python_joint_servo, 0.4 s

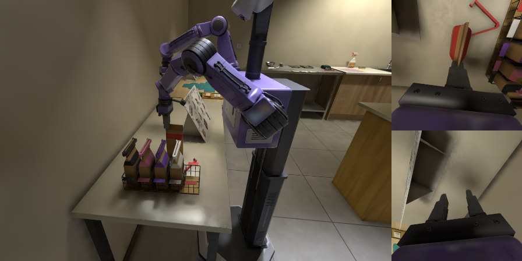R joints 170 12 -21 104 12 -74 64, 439 -420 1135, 0 0 -100, 89 46 0, 44. L joints 133 -14 50 85 -14 -67 69, 430 -105 1006, 0 0 -100, 23 97 0, 3. Torso joints 785. Base. Camera 330 764 1440, -5 -88 -47, -100 5 2
right.servo_j([2.961, 0.210, -0.362, 1.812, 0.217, -1.289, 1.124])
right.gripper.move(0.044)
left.servo_j([2.316, -0.247, 0.864, 1.477, -0.247, -1.174, 1.207])
left.gripper.move(0.003)
torso.move(0.785)
base.move(0.000, 0.000, 0.000)

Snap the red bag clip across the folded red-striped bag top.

right.servo_j([2.960, 0.210, -0.362, 1.811, 0.217, -1.290, 1.124])
left.servo_j([2.297, -0.257, 0.862, 1.408, -0.222, -1.228, 1.197])
left.gripper.move(0.000)
